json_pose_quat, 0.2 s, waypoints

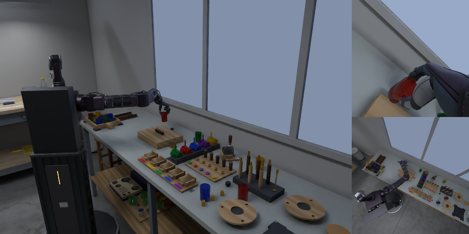R 435 -604 151, 0 -1 -100, 51 -86 1, 40, tips 13 13 104, 21 65 105, 5 65 105, -8 35 47, -18 35 43. Base. Camera -1444 -608 732, 95 -4 -31, -5 -100 -2
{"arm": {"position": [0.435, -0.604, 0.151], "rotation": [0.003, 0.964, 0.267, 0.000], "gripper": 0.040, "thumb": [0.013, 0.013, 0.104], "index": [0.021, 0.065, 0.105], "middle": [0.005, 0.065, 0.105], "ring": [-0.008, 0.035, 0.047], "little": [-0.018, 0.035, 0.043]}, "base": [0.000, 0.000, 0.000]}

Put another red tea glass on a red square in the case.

{"arm": {"position": [0.458, -0.551, 0.154], "rotation": [-0.003, 0.953, 0.304, -0.003], "gripper": 0.025, "thumb": [0.014, 0.028, 0.102], "index": [0.020, 0.057, 0.104], "middle": [0.005, 0.058, 0.104], "ring": [-0.009, 0.036, 0.047], "little": [-0.018, 0.034, 0.043]}}
